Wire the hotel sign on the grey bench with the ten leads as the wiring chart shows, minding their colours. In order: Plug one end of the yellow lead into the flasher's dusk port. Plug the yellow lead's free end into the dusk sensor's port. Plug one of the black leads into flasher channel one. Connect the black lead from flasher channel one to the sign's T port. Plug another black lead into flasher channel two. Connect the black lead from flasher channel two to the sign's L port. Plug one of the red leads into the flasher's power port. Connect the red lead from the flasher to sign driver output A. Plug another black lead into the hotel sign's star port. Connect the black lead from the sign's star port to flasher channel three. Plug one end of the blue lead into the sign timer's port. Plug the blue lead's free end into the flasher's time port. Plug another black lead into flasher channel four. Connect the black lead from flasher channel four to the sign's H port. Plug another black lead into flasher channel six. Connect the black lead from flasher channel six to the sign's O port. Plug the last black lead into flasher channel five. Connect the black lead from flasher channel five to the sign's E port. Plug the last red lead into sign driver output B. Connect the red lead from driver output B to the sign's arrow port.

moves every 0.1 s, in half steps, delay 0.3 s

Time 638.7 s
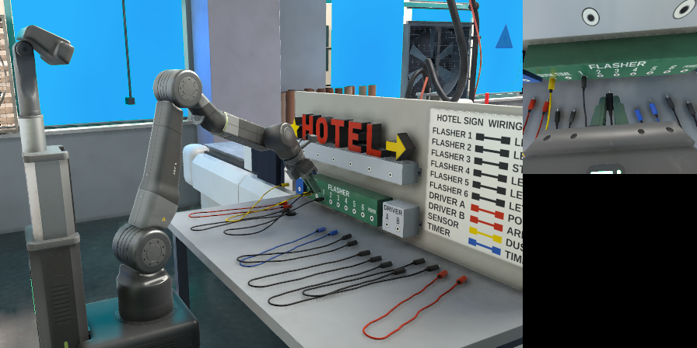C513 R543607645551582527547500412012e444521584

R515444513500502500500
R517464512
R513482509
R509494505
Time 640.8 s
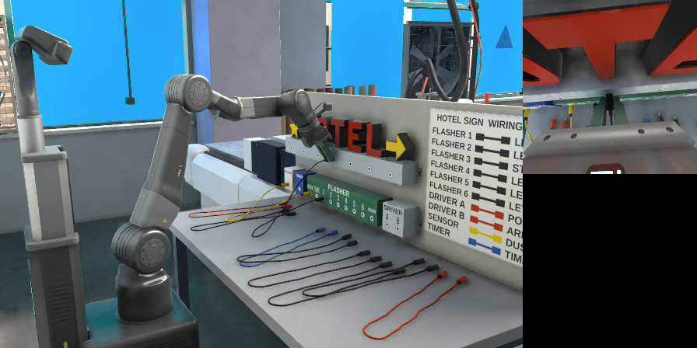C513 R556586655550583525544500410012e450525590

R508498503502500495500
R499498498501500497510
R496498497501500497509
R496498497
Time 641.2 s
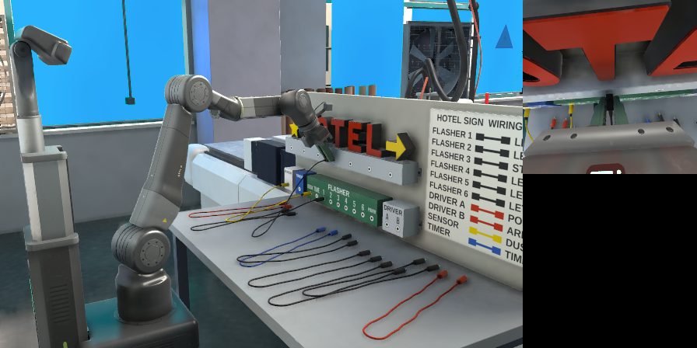C513 R556586655550583525544500410012e451525590

hold
hold
hold
hold
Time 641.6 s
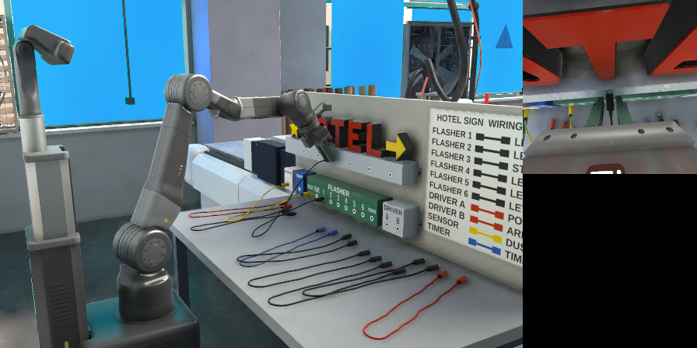C513 R556586655551582525544500410021e450524590

hold
R496498497
hold
hold
hold
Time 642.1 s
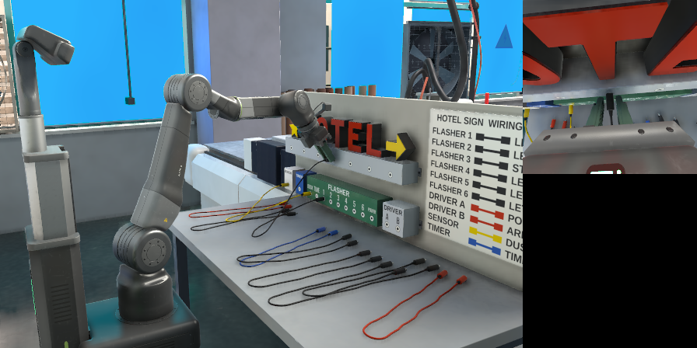C513 R556586655551582525544500410021e449524589

R493492495
R484484490
R473476482
R464472473
R460476459500496500500
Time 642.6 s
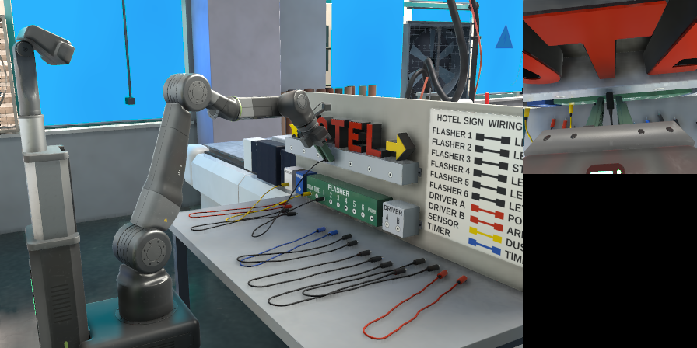C513 R555585654551582525544500410021e449524589

R462488445500494500500
R474508433500494500500
R487528428500492500500
R500546427500490500500
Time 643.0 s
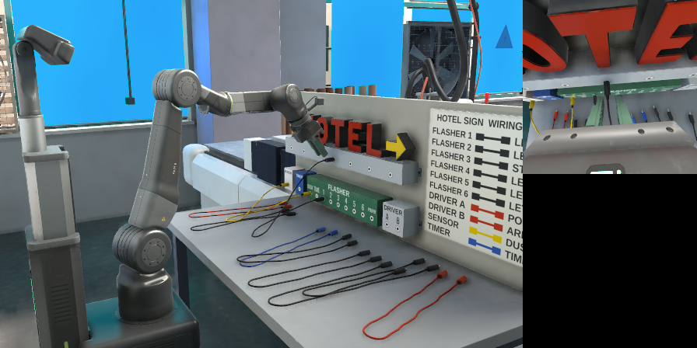C513 R548580649551582526546500411021e442520582

R508558429500490500500
R514566433500492500500
R517568436500492500500
R518570438498490501500
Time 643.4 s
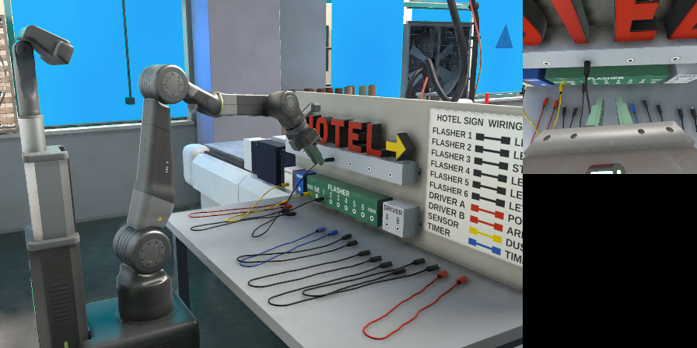C513 R545586633550582529551500414021e436518574

R517570436498490501500
R517568436500490500500
R517568438500490500500
R519568448500492500500
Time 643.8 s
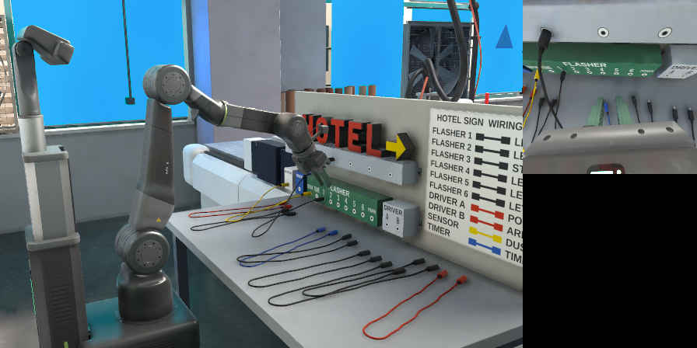C513 R549601619547582533557500418021e440518572

R522564458500494500500
R519554471500494500500
R517544485
R513528496
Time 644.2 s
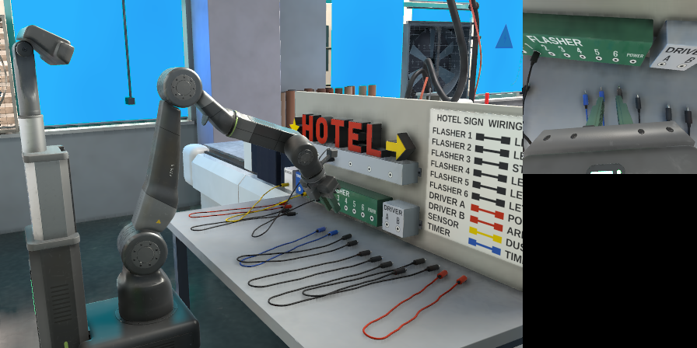C513 R553617606544582537563500422021e448520571

R508516503
R502506504
hold
R498498501
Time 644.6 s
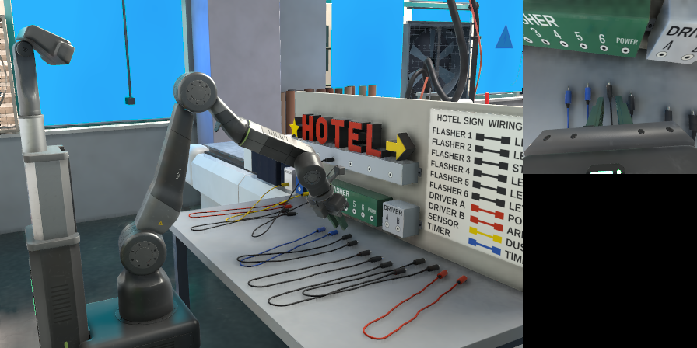C513 R557627602543582538565501424021e457523572

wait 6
R498500501
hold
hold
hold
R504508505
